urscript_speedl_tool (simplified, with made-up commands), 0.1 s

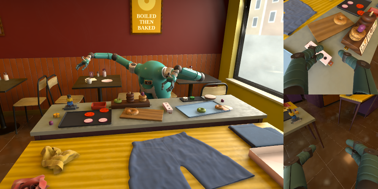R -715 434 2148, -43 56 -70, -85 0 53, 79, tips 0 -48 146, 12 47 147, -12 48 147. L 205 502 1579, -52 66 -54, -71 1 71, 38, tips 0 28 146, 12 -27 146, -12 -27 146. Base. Camera 1514, 0 33 94, 100 0 0

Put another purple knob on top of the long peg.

right: speedl(in_tool([0.000, 0.000, 0.000, 0.00, 0.00, 0.00]), a=5)
right: rq_move(95)
right: set_thumb([0.000, 0.000, 0.000])
right: set_index([0.000, 0.000, 0.000])
right: set_middle([0.000, 0.000, 0.000])
left: speedl(in_tool([-0.147, -0.142, -0.121, 0.34, -0.05, -0.08]), a=5)
left: rq_move(178)
left: set_thumb([0.000, 0.000, 0.000])
left: set_index([0.000, 0.000, 0.000])
left: set_middle([0.000, 0.000, 0.000])
set_base([0.000, 0.000, 0.00])
